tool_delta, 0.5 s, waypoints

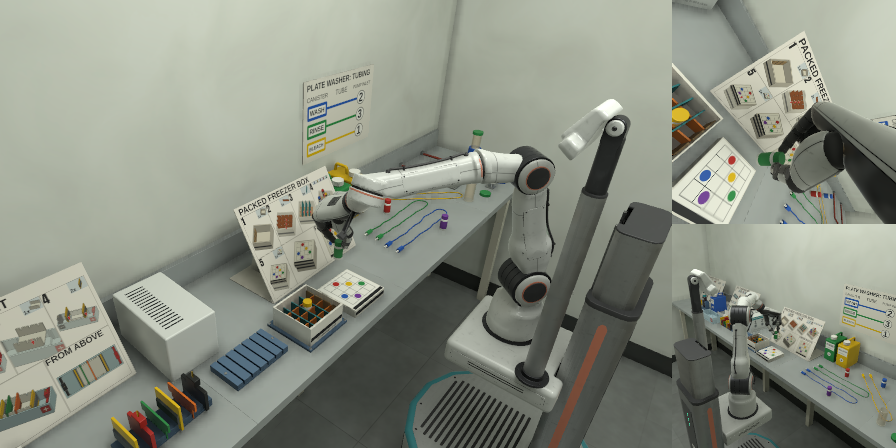R 41 764 1214, 24 91 35, -81 -1 58, 9, tips 23 45 176, 22 86 178, 9 64 89, -14 61 79, -31 60 72. Base. Camera 945, 2 50 86, 100 -4 0

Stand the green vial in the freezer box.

R623458462502501504491t500509498i501491497m500500500r500500500l501500500 B500500500
